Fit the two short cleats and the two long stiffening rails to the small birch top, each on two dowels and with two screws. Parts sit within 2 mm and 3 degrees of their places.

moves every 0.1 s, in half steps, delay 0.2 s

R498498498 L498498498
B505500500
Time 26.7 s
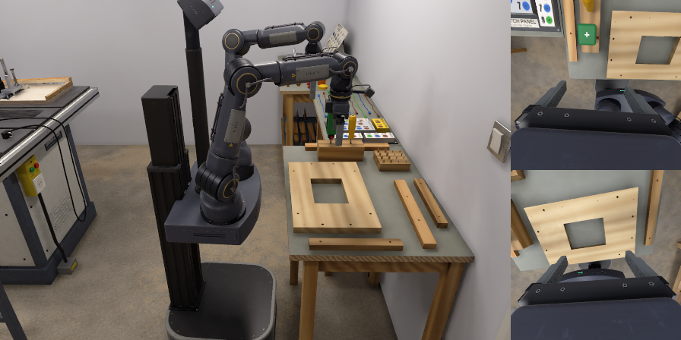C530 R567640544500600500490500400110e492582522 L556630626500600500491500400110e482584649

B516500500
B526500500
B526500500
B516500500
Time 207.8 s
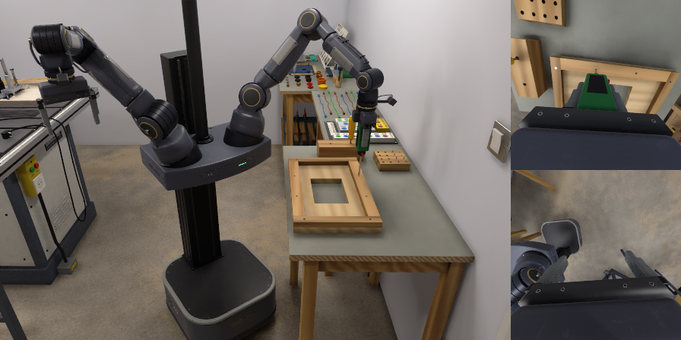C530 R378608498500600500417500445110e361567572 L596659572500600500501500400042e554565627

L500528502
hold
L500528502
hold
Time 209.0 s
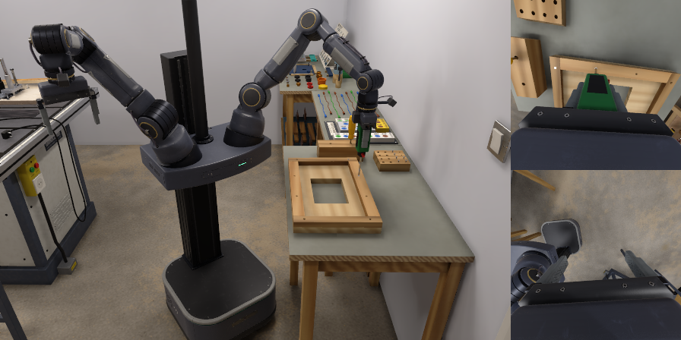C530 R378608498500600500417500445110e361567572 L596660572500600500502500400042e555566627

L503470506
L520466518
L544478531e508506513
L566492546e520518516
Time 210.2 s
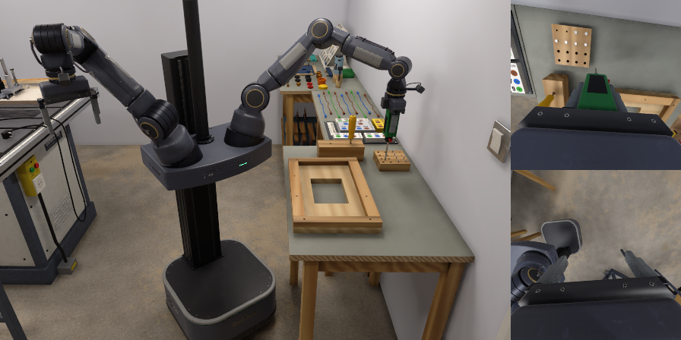C530 R378607498500600500417500445110e361567571 L629656594499600500499500400042e564575631

L573500551
L556500539
L536498528
L516496512
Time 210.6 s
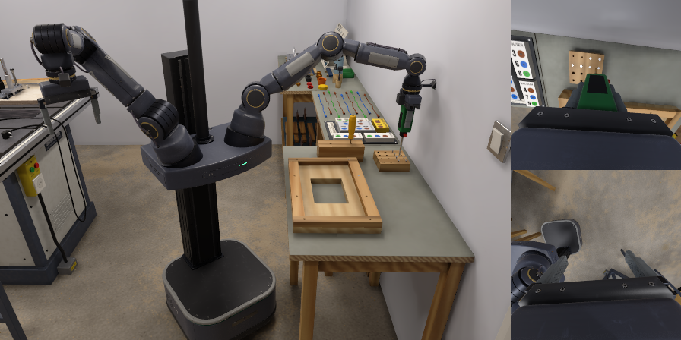C530 R378607498500600500417500445110e361567571 L647656606499600500499500400042e573588630

hold
L498496500
hold
hold
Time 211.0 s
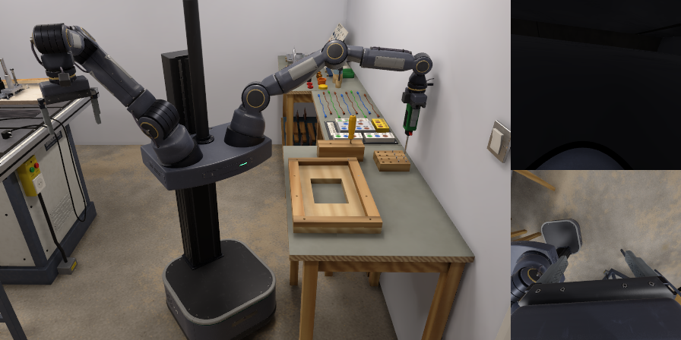C530 R378607498500600500417500445110e361567571 L652657609500600500499500400042e576593628

L498502500
L496508501
L496510501
L498508502
L498510502e503508508
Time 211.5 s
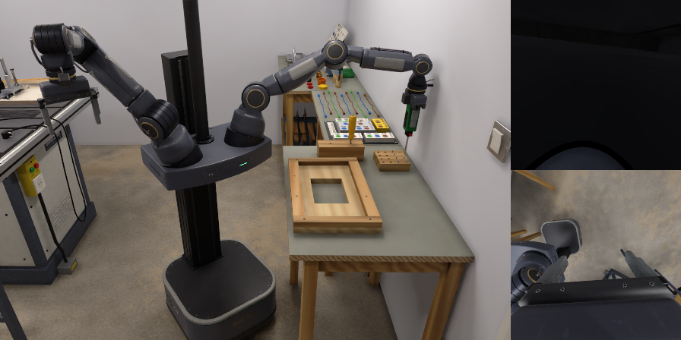C530 R378607498500600500417500445110e361567571 L652658609500600500499500400042e576593628

L498510502
L496508501
L498508500
hold
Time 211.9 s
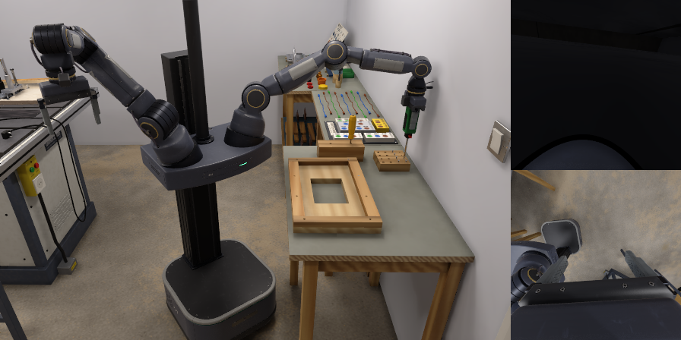C530 R378608498500600500417500445110e361567571 L652660609500600500499500400042e577594630

hold
L498494500
L498484500
L498468500
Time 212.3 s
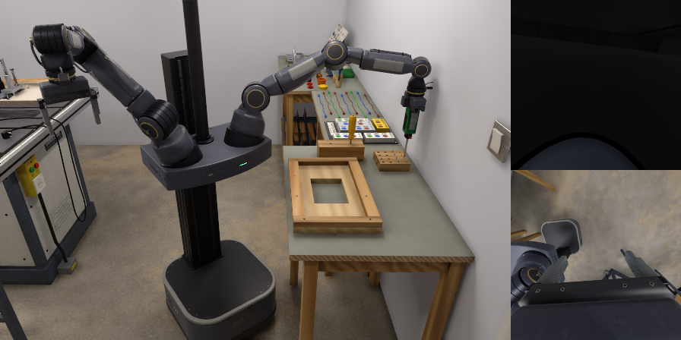C530 R378608498500600500417500445110e361567571 L652660609500600500499500400042e577594630

L498454500
L496448501
L494448499
L479458479
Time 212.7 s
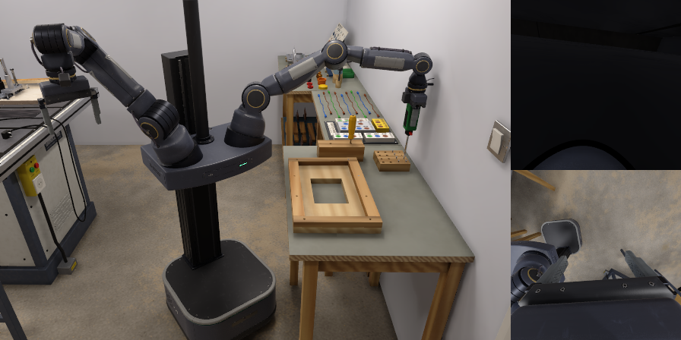C530 R378607498500600500417500445110e361567571 L652655609500600500499500400042e576593629

L462474455
L447484434
L438492423
L431494418
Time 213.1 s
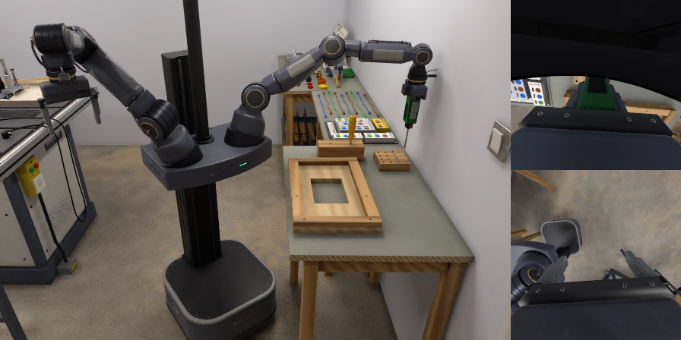C530 R378607498500600500417500445110e361567571 L648647604500600500499500400042e573587627

L431496420e477466491
L433496418e480474488
L433496418
L433496418
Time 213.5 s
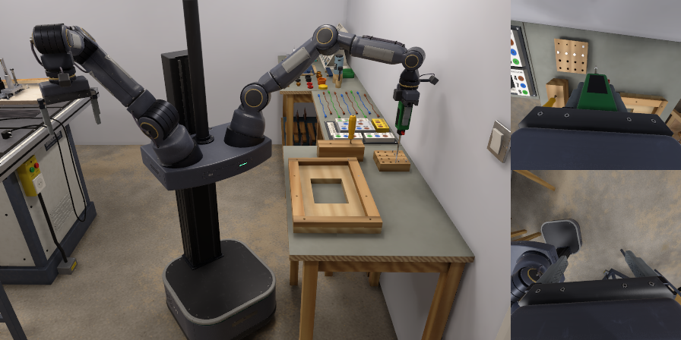C530 R378608498500600500417500445110e361567571 L634647587500600500499500400042e567578625

L431494416
L431496416
L431496418
L433496420
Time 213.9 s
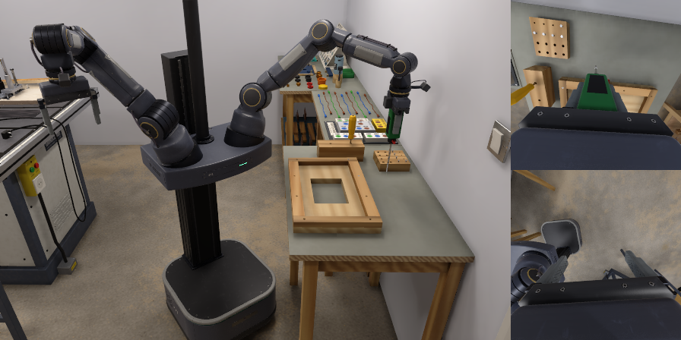C530 R378608498500600500417500445110e361567572 L620647568500600500499500400042e563574620

L433496418e495502464
L438498425e498506466
L443496433e495504464
L455496447e496502470
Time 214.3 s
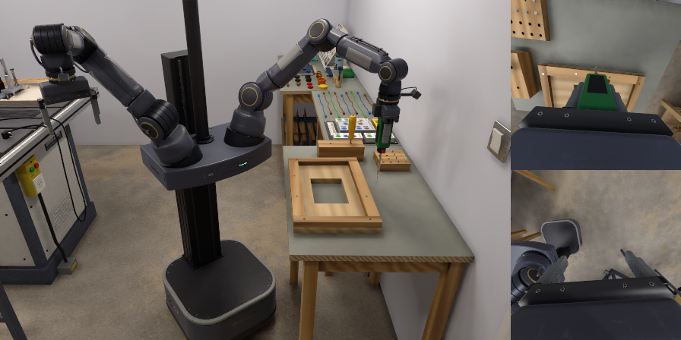C530 R378608497500600500417500445110e361567572 L606647550500600500499500400042e561573613

L471496465
L486496486
L496498497
hold
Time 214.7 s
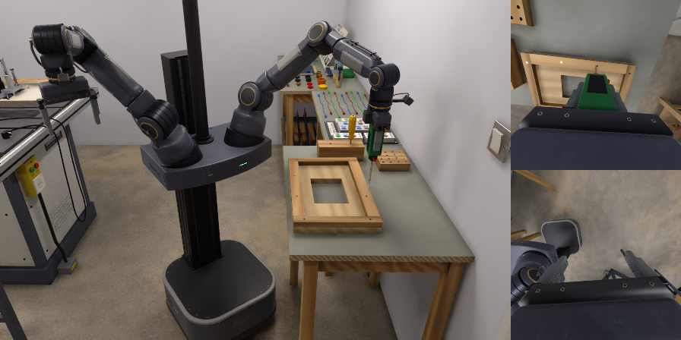C530 R378608497500600500417500445110e361567572 L597647539500600501499501400042e561573606

hold
L498506502
L496516502
L496518502
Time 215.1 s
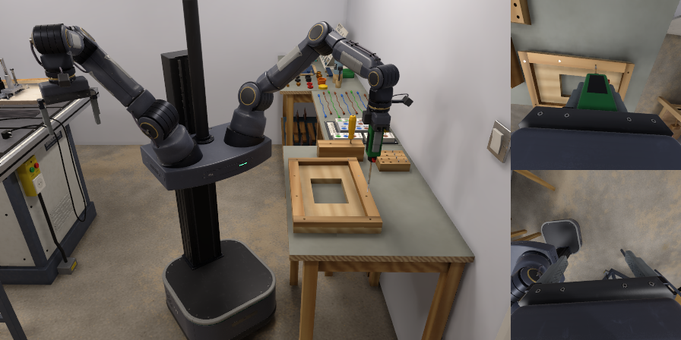C530 R378608498500600500417500445110e361567572 L596647537500600500499500400042e561573606

L498516502
L500518502
L500522502
L498526502
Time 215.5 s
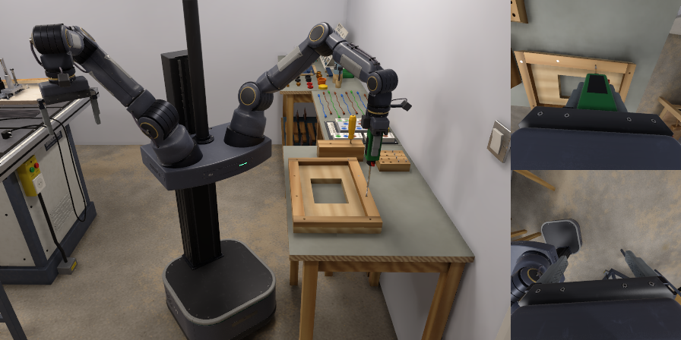C530 R378608497500600500417500445110e361567572 L595651537500600500499500400042e561574605

L498528502
L498526502
L498526502
L498528502
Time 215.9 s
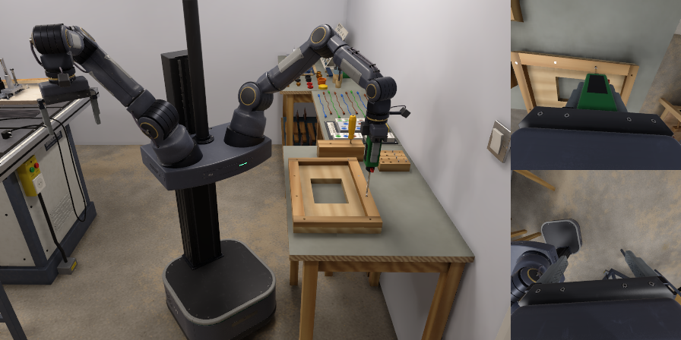C530 R378608497500600500417500445110e361567572 L595656537500600500499500400042e562576605

L500530502
L501530504500502502500
hold
L501530504
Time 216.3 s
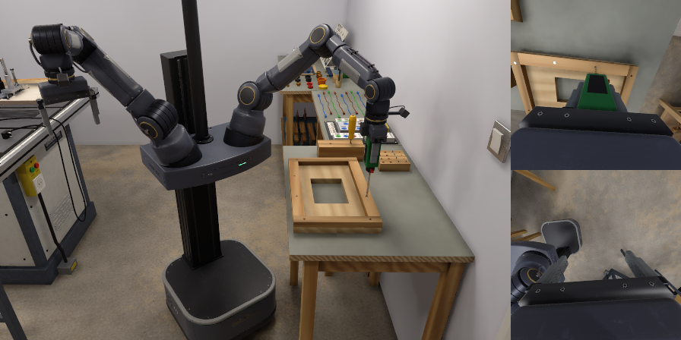C530 R378608498500600500417500445110e361567572 L595657537501600500500500400042e562576604

L500532502
hold
hold
hold
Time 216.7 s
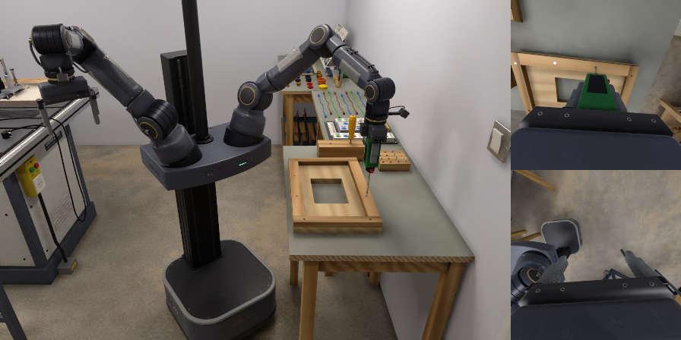C530 R378608498500600500417500445110e361567572 L595657537501600500499500400042e562576604

L500532502
hold
hold
hold
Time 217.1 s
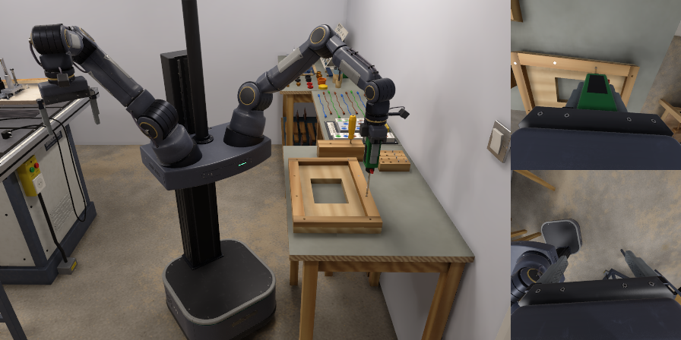C530 R378608498500600500417500445110e361567572 L595657537501600500500500400042e563576604

L500530502
L500530502
hold
hold
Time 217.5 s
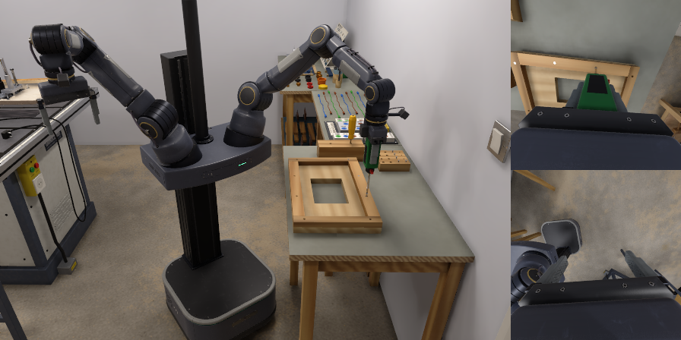C530 R378608498500600500417500445110e361567572 L595658537501600500500500400042e563576604

hold
L500528502
L500530502
hold
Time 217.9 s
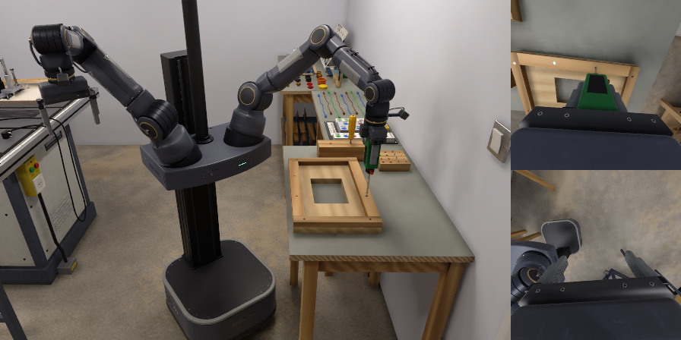C530 R378608498500600500417500445110e361567572 L595658537501600500500500400042e563576604

L500530502
hold
L500530502
hold
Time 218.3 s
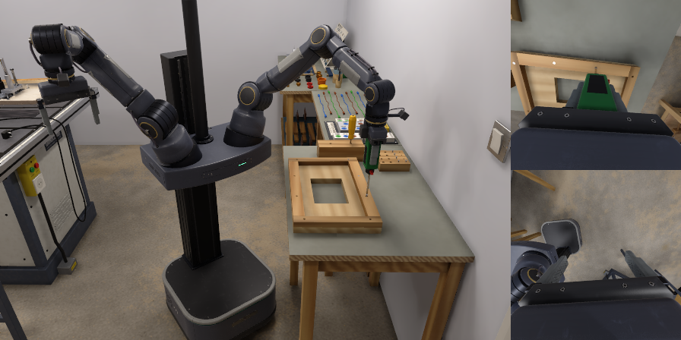C530 R378608498500600500417500445110e361567572 L595658537501600500500500400042e563576604

L500530502
hold
L500530502
hold
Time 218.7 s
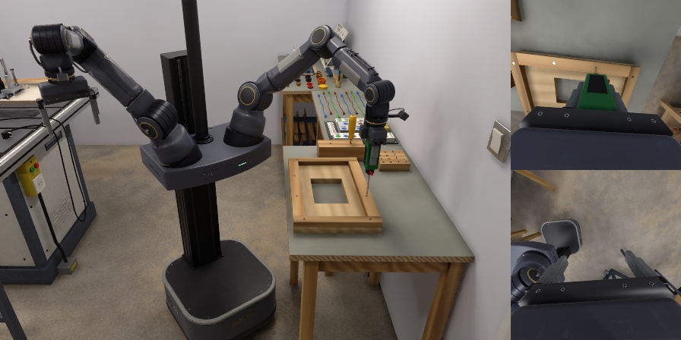C530 R378608498500600500417500445110e361567572 L595659537501600500500500400042e563576604

L500530502
L500530502
L500530502
L500530502
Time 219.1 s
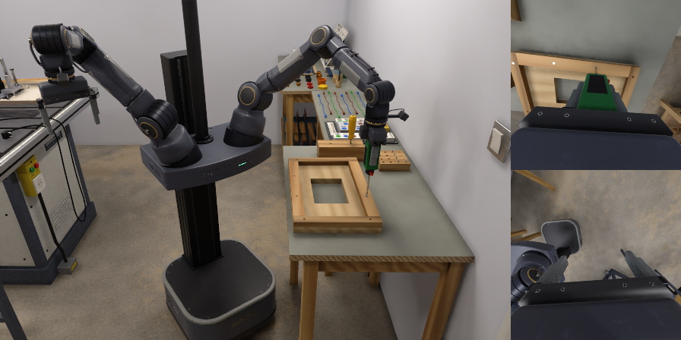C530 R378608498500600500417500445110e361567572 L595659537501600500500500400042e563576604

L500530502
L500530502
L500530502
L500530502
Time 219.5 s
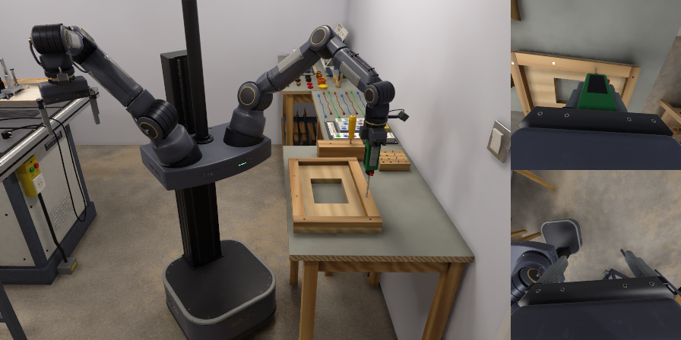C530 R378608498500600500417500445110e361567572 L595659537501600500500500400042e563577604

L500530502
L500530502
L500532502
hold
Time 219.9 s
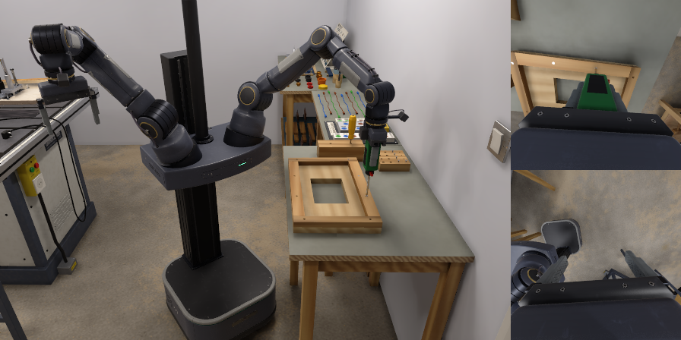C530 R378608498500600500417500445110e361567572 L595660537501600500500500400042e563577604

hold
L500532502
hold
hold
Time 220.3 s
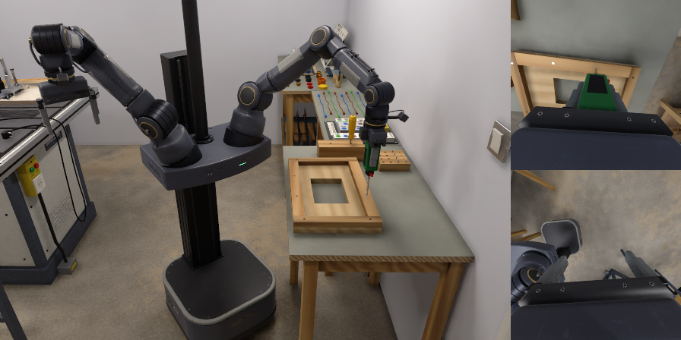C530 R378608498500600500417500445110e361567572 L595660537501600500500500400042e563577604

hold
hold
hold
L500518502
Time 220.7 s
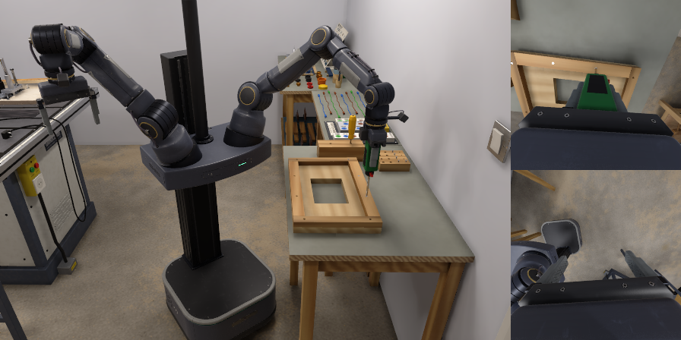C530 R378608498500600500417500445110e361567572 L595660537501600500501500400042e563577604

L500506502
L500486502
L503470506
L517468522
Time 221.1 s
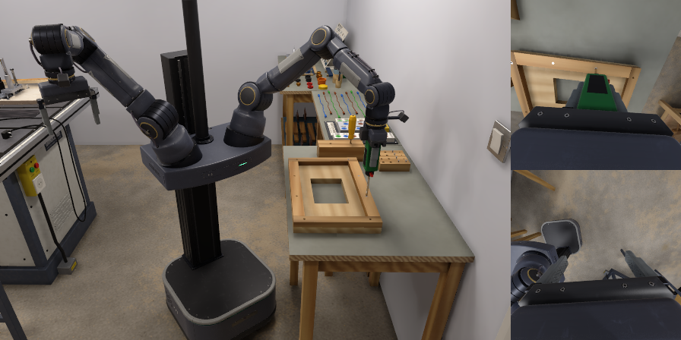C530 R378608498500600500417500445110e361567572 L595660537500600500500500400042e563577604

L534478542e506496529
L550488562
L562494573
L567498578
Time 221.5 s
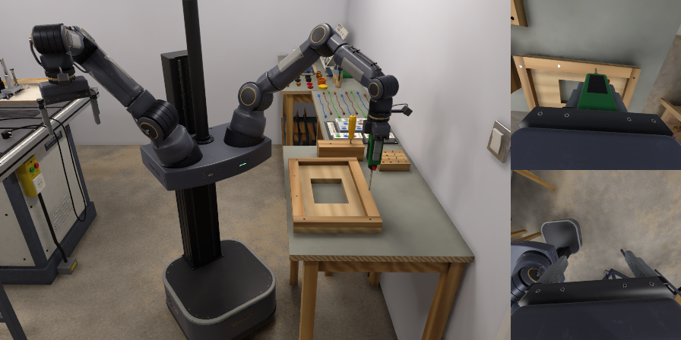C530 R378608497500600500417500445110e361567572 L599655541500600500499500400042e563575608

L567500578
L567500578
L567500578
L564500576e516518528
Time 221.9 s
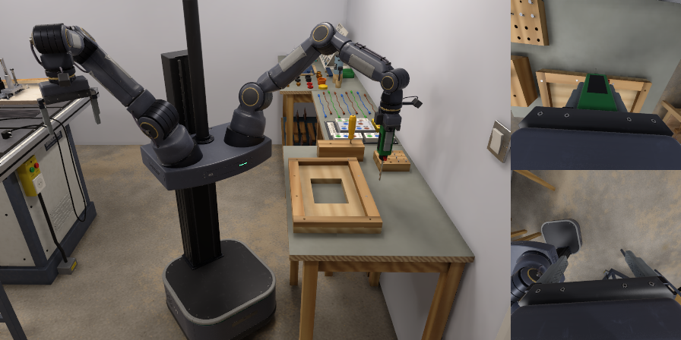C530 R378607498500600500417500445110e361567572 L613655557500600500499500400042e565576615

L564500576e520524528
L564498574
L566498576
L565500578
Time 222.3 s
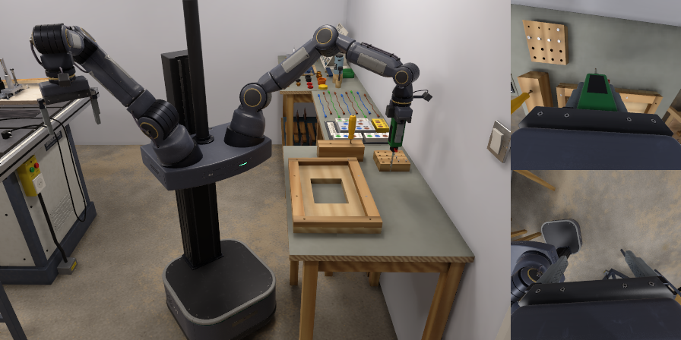C530 R378608498500600500417500445110e361567572 L627656574500600500499500400042e568579622

L562500577
L560498573
L552500562
L539500549
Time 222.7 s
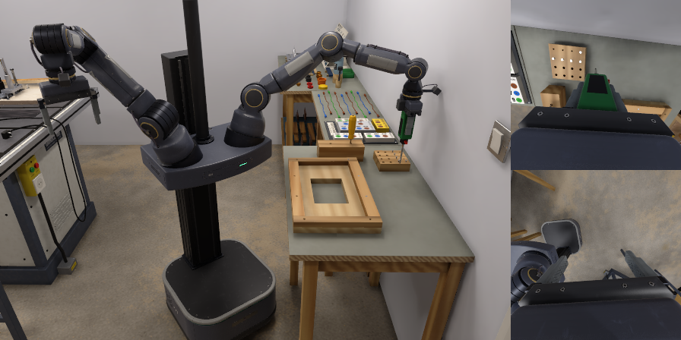C530 R378607498500600500417500445110e361567571 L640656588500600500499500400042e572586625

L524498531
L512496517
hold
hold
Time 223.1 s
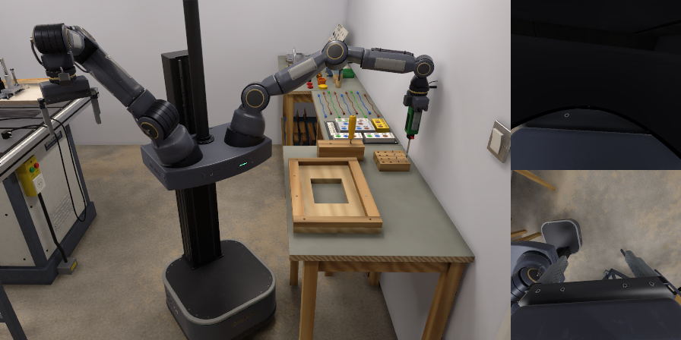C530 R378607498500600500417500445110e361567571 L651657601500600500499500400042e576593625

hold
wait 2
L496496501
hold
hold
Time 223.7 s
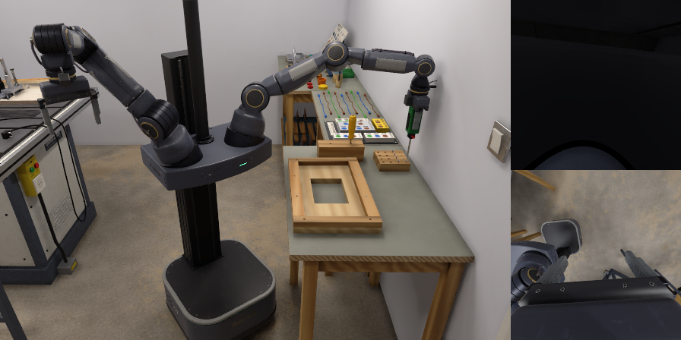C530 R378608498500600500417500445110e361567571 L652657602500600500499500400042e577594625

hold
L496502501
L496510501
L496512502
L496508502
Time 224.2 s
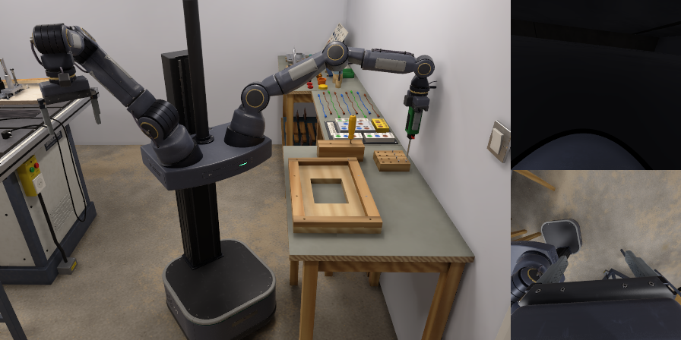C530 R378608498500600500417500445110e361567571 L651658601500600500499500400042e577594625

L498508500
L498508500
L498506500
L496504502
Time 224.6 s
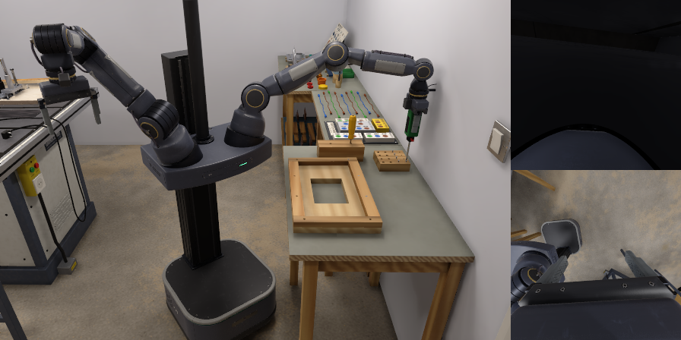C530 R378608498500600500417500445110e361567571 L651660602500600500499500400042e577594626

hold
hold
L498502500
L498496500
